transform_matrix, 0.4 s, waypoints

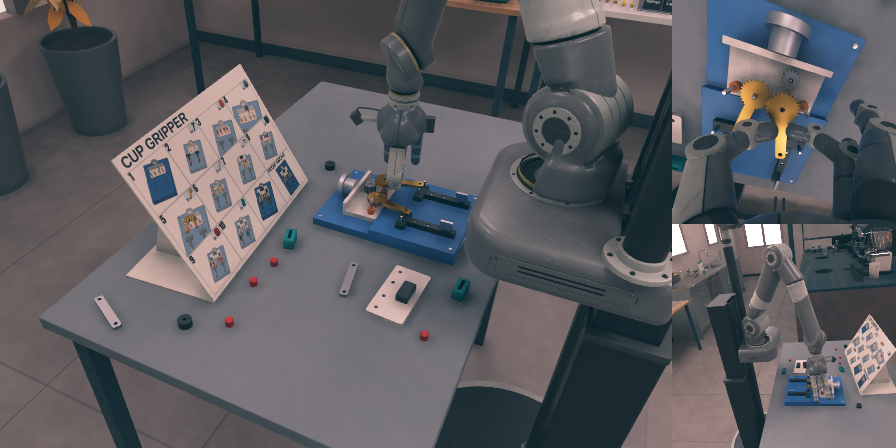R 371 -166 74, 0 1 -100, 22 -97 -1, 8, tips 0 -19 159, 30 95 176, 0 12 160, -30 99 175. Base. Camera 62 821 750, 33 -72 -61, -91 -42 0
matrix: 0.975 0.222 0.000 0.371 0.222 -0.975 0.008 -0.166 0.002 -0.007 -1.000 0.074; gripper: 0.008; thumb: 0.000 -0.019 0.159; index: 0.030 0.095 0.176; middle: 0.000 0.012 0.160; ring: -0.030 0.099 0.175
base: 0.000 0.000 0.000

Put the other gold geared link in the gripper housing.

matrix: 0.975 0.222 0.001 0.372 0.222 -0.975 0.006 -0.167 0.002 -0.005 -1.000 0.068; gripper: 0.000; thumb: 0.000 -0.010 0.153; middle: 0.000 0.000 0.153; ring: -0.030 0.098 0.175
base: 0.000 0.000 0.001
